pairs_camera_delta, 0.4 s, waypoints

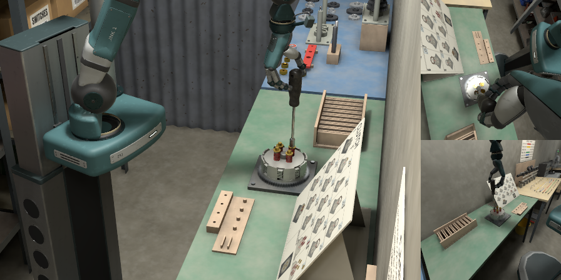R 217 -159 1745, 58 59 57, -75 66 8, 37, tips 15 21 124, 24 72 125, 7 75 125. Base. Camera 1041, -2 -86 -50

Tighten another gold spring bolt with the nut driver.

position x=+2 y=-3 z=-4 rotation rx=-0.6 ry=-34.6 rz=-20.4 grip=+16 thumb thumb_x=+0 thumb_y=-8 thumb_z=+0 index index_x=+0 index_y=+10 index_z=+0 middle middle_x=+0 middle_y=+5 middle_z=+0 | base forward=+0 left=+0 turn_left=+0.0
